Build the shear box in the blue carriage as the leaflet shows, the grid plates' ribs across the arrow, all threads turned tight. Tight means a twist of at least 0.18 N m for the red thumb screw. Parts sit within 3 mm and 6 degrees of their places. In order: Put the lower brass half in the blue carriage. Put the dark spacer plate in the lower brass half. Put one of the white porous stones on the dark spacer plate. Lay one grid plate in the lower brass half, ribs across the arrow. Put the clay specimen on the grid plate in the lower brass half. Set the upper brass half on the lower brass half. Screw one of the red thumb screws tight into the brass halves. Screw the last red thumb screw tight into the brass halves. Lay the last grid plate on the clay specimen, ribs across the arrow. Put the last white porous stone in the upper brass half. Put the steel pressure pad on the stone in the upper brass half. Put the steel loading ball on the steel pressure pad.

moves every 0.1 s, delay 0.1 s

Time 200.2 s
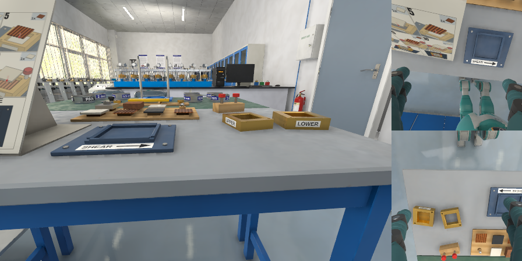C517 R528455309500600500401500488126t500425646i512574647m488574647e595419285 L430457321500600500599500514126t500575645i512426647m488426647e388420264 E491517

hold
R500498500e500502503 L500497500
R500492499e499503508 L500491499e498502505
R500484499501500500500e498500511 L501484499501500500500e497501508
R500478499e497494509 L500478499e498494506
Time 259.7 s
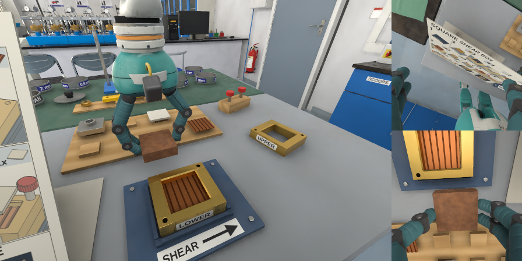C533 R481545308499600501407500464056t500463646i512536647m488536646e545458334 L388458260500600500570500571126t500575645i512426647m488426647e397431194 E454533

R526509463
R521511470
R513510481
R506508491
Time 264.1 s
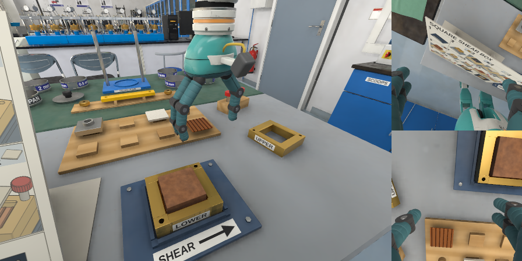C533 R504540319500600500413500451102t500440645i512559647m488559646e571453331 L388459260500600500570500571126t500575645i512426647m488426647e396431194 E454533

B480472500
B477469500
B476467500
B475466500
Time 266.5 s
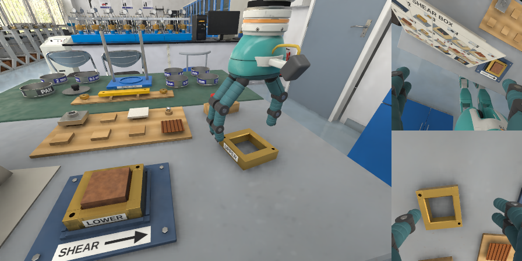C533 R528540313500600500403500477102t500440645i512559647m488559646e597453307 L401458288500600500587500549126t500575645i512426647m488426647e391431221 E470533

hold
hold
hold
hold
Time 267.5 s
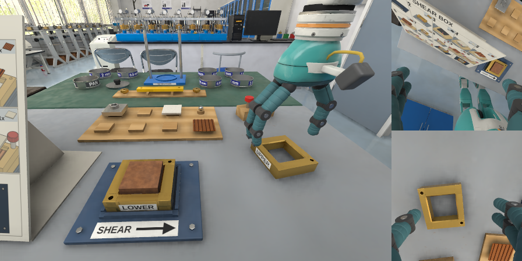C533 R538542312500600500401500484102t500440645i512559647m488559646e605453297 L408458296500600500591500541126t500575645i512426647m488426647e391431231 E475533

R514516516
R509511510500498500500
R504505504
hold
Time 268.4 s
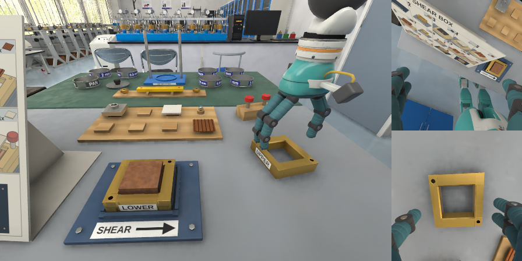C533 R545550318500600500402500479102t500440645i512559647m488559646e607456296 L407458296500600500591500541126t500575645i512426647m488426647e391431231 E475533

R499520500
R499523499
R500518500501501500500
R500511500
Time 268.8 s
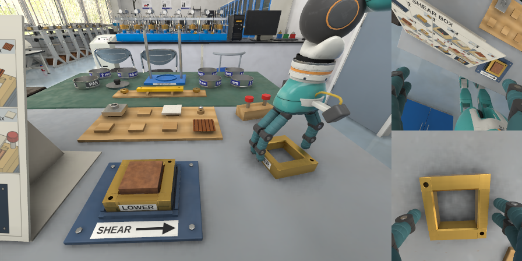C533 R544558318500600500402500479102t500440645i512559647m488559646e605460297 L408458296500600500591500541126t500575645i512426647m488426647e391431231 E475533

hold
hold
R500500500
Rt500511500i500491500m500491500
Rt500514500i500488500m500487500
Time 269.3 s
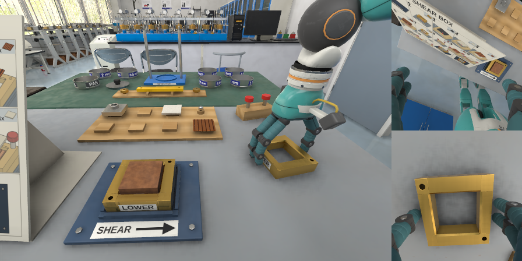C533 R544560318500600500402500480099t500441645i512558647m488558646e604461298 L408458296500600500591500541126t500575645i512426647m488426647e391431231 E475533

Ri500488500m500487500
Rt500501500i500499500m500499500
Rt500514500i500491501m500489501
Rt500529498i500480500m500478500
Rt500536495i500474499m500472499
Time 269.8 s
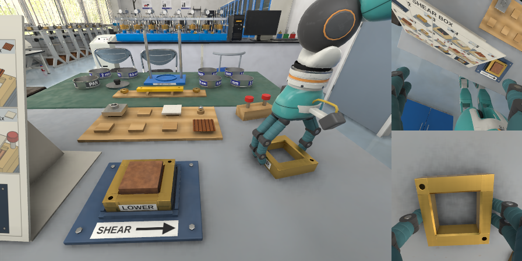C533 R544560318500600500402500480086t500448646i512551647m488551646e604461298 L408458296500600500591500541126t500575645i512426647m488426647e391431231 E475533

Rm500473498
Rt500538492i500470496m500469496
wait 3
R499496500500499500500
R497492499500498500500
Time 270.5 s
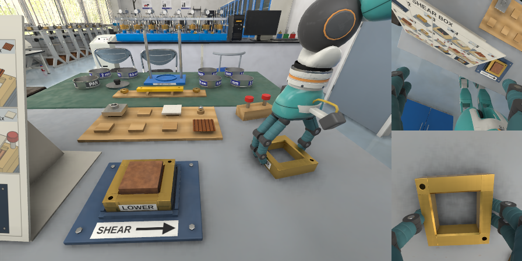C533 R544560318500600500402500480083t500450645i512550647m488550647e604461298 L408458296500600500591500541126t500575645i512426647m488426647e391431231 E475533

R490484497500494501500
R483476495500489501500
R476469493500484500500e488488506
R470470490500481500500e482489509
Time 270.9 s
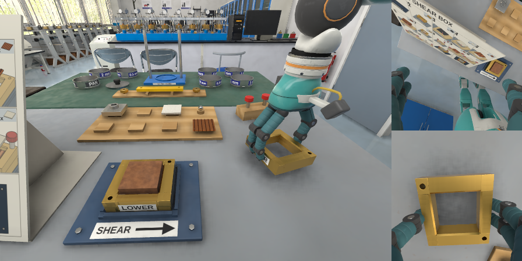C533 R538552316500600500406500465083t500450645i512550647m488550647e602458299 L408458296500600500591500541126t500575645i512426647m488426647e391431231 E475533

R466474489500479500500e479493511
R465480488500478500500e474496513
R463486488500478500500e470499514
R461491488500478500500e466502514
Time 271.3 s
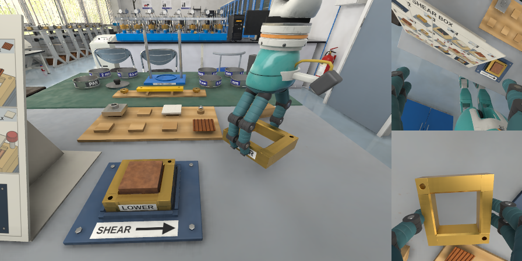C533 R522544312500600500423500436083t500450645i512550647m488550647e591456305 L408458296500600500591500541126t500575645i512426647m488426647e391431231 E475533

R460494488500479500500e463503513
R460497486500479500500e461505513
R460497486500479500500e460505511
R460497487500479500500e460504508
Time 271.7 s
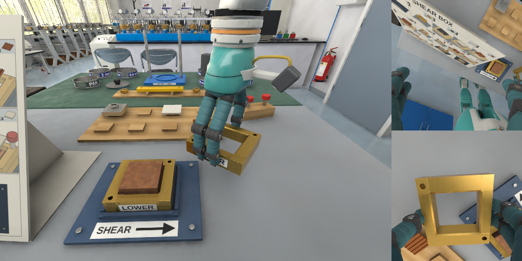C533 R507543307500600500444500417083t500450645i512550647m488550647e579458310 L407458296500600500591500541126t500575645i512426647m488426647e391431231 E475533

R459496487500478501500e459503505
R460497487500478500500e459503503
R460498486500478500500e458504501
R461497487500479500500e460503499
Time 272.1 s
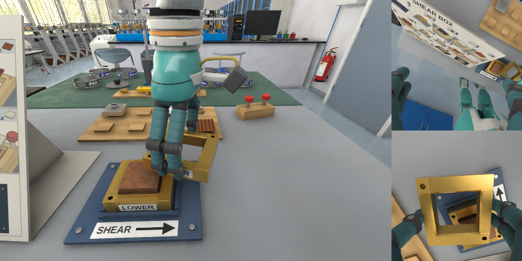C533 R489543302500600500474500404083t500450645i512550647m488550647e562460313 L408458296500600500591500541126t500575645i512426647m488426647e391431231 E475533

R467499489500482500500e466504497
R474501491500486501500e473504497
R483502495500491501500e483503497
R492503497500496500500e490503499
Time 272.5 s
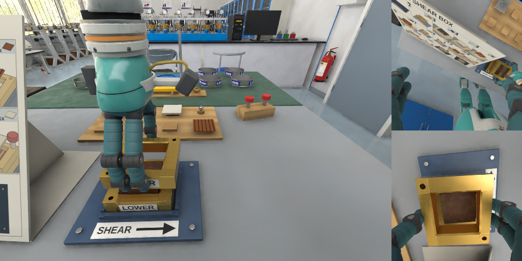C533 R475545298500600500499500400083t500450645i512550647m488550647e545463312 L407458296500600500591500541126t500575645i512426647m488426647e391431231 E475533

Re497501499
R500498499
R500496500
hold
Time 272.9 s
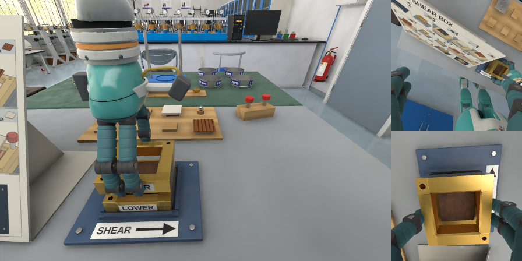C533 R474546298500600500500500400083t500450645i512550647m488550647e544464312 L408458296500600500591500541126t500575645i512426647m488426647e391431231 E475533

hold
hold
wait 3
R499498500
R499499500
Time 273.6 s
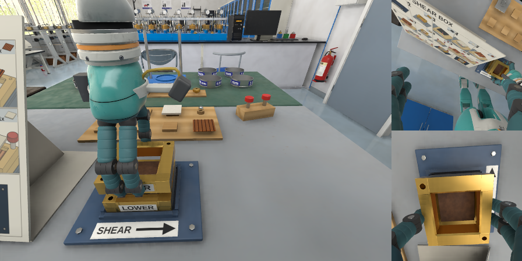C533 R474546298500600500500500400083t500450645i512550647m488550647e544464312 L408458296500600500591500541126t500575645i512426647m488426647e391431231 E475533

R499501499
R499503499
R499504499
R500503500
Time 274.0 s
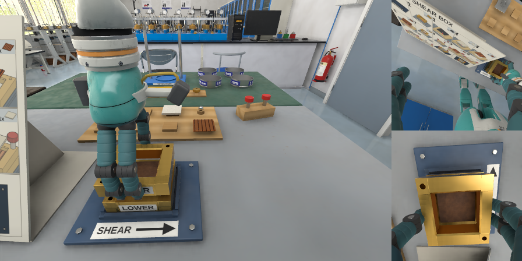C533 R474548297500600500500500400083t500450645i512550647m488550647e543466312 L408458296500600500591500541126t500575645i512426647m488426647e391431231 E475533

R500502500
R500502500
R500501499
R500500499
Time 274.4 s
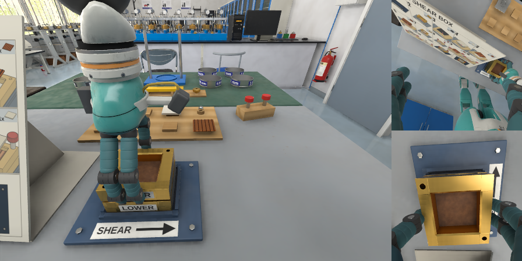C533 R474550298500600500500500400083t500450645i512550647m488550647e543467312 L408458296500600500591500541126t500575645i512426647m488426647e391431231 E475533

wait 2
R500501500t500529496i500478498m500477498
Rt500510500i500493500m500492500
Rt500499500i500501500m500501500
Rt500498500i500502500m500502500
Rt500497500i500503500m500503500
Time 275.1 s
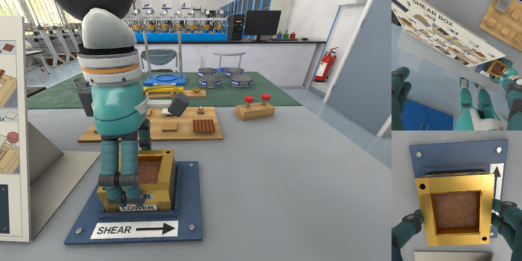C533 R474551298499600500500500400086t500448645i512551647m488551647e543467312 L407459296500600500591500541126t500575645i512426647m488426647e391432231 E475533

Rt500496500i500504500m500504500
Rt500492500i500507500m500507500
Rt500494500i500504500m500504500
Rt500497500
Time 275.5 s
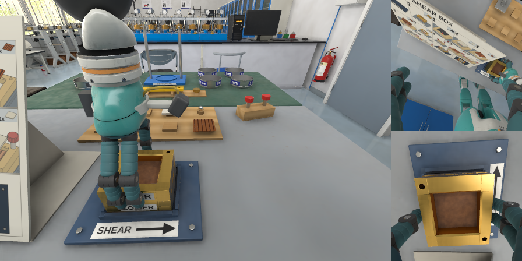C533 R474551297500600500500500400095t500443645i512555647m488556647e543467312 L408459296500600500591500541126t500575645i512426647m488426647e391432231 E475533

hold
R500498500
R500494500
R500488500
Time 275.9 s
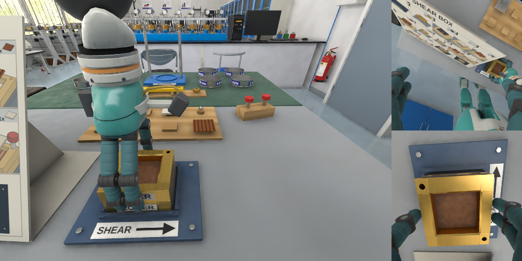C533 R474550297500600500500500400100t500440645i512558647m488558647e543467312 L407459296500600500591500541126t500575645i512426647m488426647e391431231 E475533

R502480502e503485501
R504475505t500507500i500496500m500496500
R511478512t500514500i500488500m500488500
R519484521
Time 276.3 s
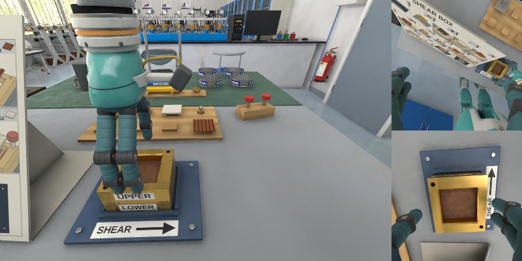C533 R475542299500600500500500400095t500444645i512556647m488556647e545462312 L407458296500600500591500541126t500575645i512426647m488426647e391431231 E475533

R527492530i500488500m500488500
R531498536t500504500i500488500m500488500
R533500539t500503500i500488500m500488500
R534500539t500505500i500488500m500488500e532496499
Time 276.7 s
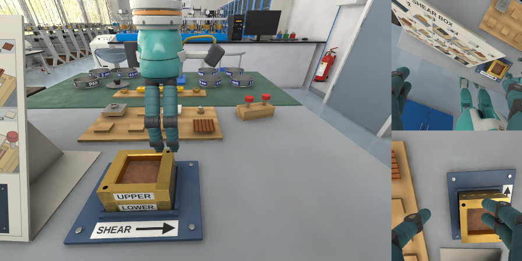C533 R489539314500600500500500400067t500455645i512539647m488539647e561459313 L407458296500600500591500541126t500575645i512426647m488426647e391431231 E475533

R534500539t500507500i500488500m500488500e529495497
R533500539t500511500i500495500m500494500
R533499539t500512500i500495500m500495500
R534501538t500512500i500496500m500496500
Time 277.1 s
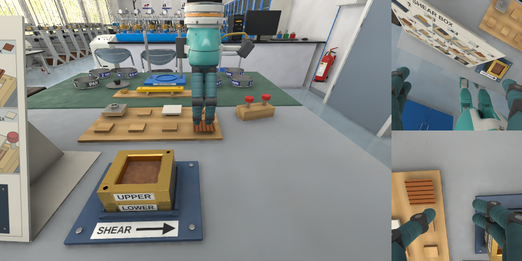C533 R504539331500600500500500400047t500465645i512530647m488530647e573459311 L408458296500600500591500541126t500575645i512426647m488426647e391431231 E475533

R534500539500500500500t500506499i500492499m500492499
R533500539t500502500i500497500m500498500
R533500539t500508498i500493498m500493498e511500497
R533500539t500502500i500501500m500502500e508500498
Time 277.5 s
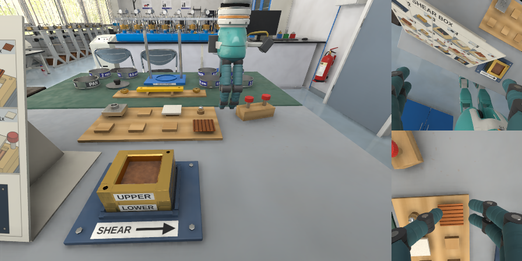C533 R518539345500600500500500400036t500471645i512525646m488525646e579460310 L408458296500600500591500541126t500575645i512426647m488426647e391431231 E475533

R533499539i500502500m500502500e506502499
R533501538e503506500
R530501535e499506501
R525502530
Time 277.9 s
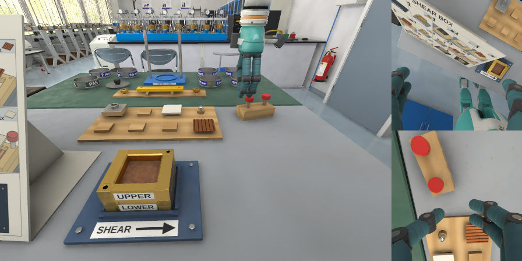C533 R534539364500600500500500400035t500474645i512526646m488526646e582461309 L408458296500600500591500541126t500575645i512426647m488426647e391431231 E475533

R517504520
R509504511
R504502505
hold
